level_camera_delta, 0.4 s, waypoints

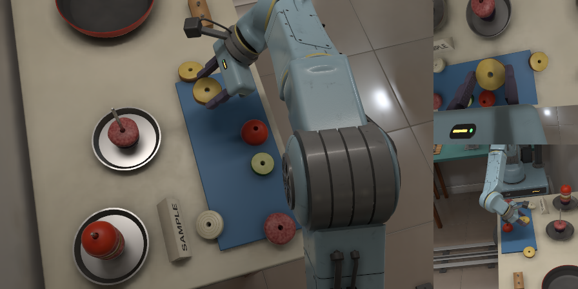R -8 658 388, -62 76 -17, -27 0 96, 52. Camera 778, 2 93 36, 100 -2 0

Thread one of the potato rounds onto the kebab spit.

R423459446500500500496
